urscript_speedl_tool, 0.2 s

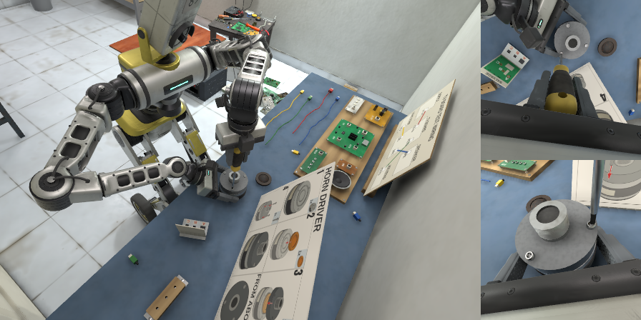R 49 733 494, 86 50 8, 9 0 -100, 92. L 45 544 454, 0 100 0, 92 0 39, 32. Base. Camera 1538, 8 77 64, 99 -10 0

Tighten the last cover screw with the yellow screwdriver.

speedl(in_tool([0.000, 0.000, 0.000, 0.00, 0.00, 0.00]), a=5) # right
rq_move(51) # right
speedl(in_tool([-0.001, 0.006, -0.002, 0.01, 0.01, -2.24]), a=5) # left
rq_move(214) # left
set_base([0.000, 0.000, 0.00])
